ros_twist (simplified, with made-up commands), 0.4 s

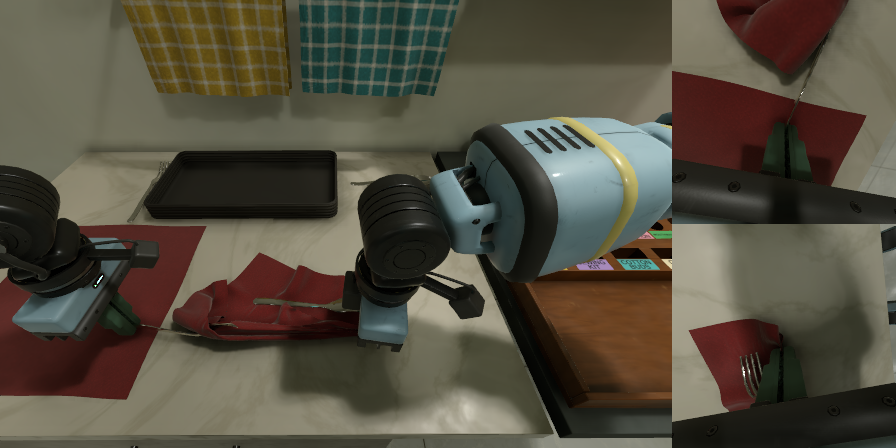R 406 -51 817, 0 2 -100, -99 13 0, 2. L 414 295 822, 0 -1 -100, -100 1 0, 2. Base. Head 0 45. Camera 227 0 1206, 71 0 -71, 0 -100 0

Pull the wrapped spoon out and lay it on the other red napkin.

right_twist: {linear: {x: 0.000, y: 0.000, z: 0.000}, angular: {x: 0.00, y: 0.00, z: 0.00}}
right_gripper: {position: 0.004}
left_twist: {linear: {x: 0.000, y: 0.000, z: 0.000}, angular: {x: 0.00, y: 0.00, z: 0.00}}
left_gripper: {position: 0.004}
cmd_vel: {linear: {x: 0.000, y: 0.000}, angular: {z: 0.000}}
head: {pan: 0.00, tilt: 0.00}
